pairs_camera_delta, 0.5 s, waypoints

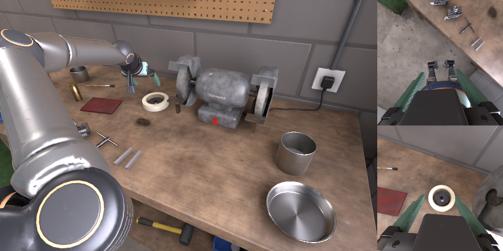R -162 -164 833, 11 17 98, 99 4 -12, 80. L -433 -25 414, 5 76 64, 94 -25 22, 80. Camera 527, -5 -76 -64

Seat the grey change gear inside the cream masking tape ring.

done
